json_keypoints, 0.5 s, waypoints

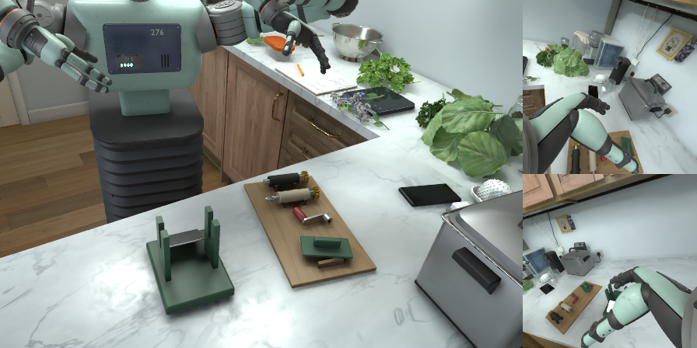R 427 -112 337, -17 80 -58, 98 16 -7, 81, tips 13 -10 103, 18 89 104, 3 90 105. L 440 282 350, 87 -17 -47, 0 -94 34, 81, tips 13 10 103, 18 -89 104, 3 -89 105. Base. Camera 1148 -101 621, -75 33 -58, 34 94 10
{"right": {"points": [447.6, -208.2, 406.2, 377.6, -120.2, 340.6, 476.7, -104.1, 333.7], "thumb": [12.6, -10.3, 103.3], "index": [17.8, 89.0, 104.3], "middle": [3.4, 89.6, 105.3]}, "left": {"points": [336.4, 302.8, 406.9, 440.1, 234.9, 367.5, 440.3, 329.5, 333.4], "thumb": [12.7, 10.3, 103.3], "index": [17.8, -89.0, 104.3], "middle": [3.4, -89.5, 105.3]}, "base": [0.0, 0.0, 0.000]}

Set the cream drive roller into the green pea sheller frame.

{"right": {"points": [447.6, -208.1, 406.2, 377.7, -120.2, 340.6, 476.8, -104.1, 333.7]}, "left": {"points": [348.2, 284.2, 322.2, 476.2, 286.2, 345.5, 453.5, 312.0, 251.0]}}
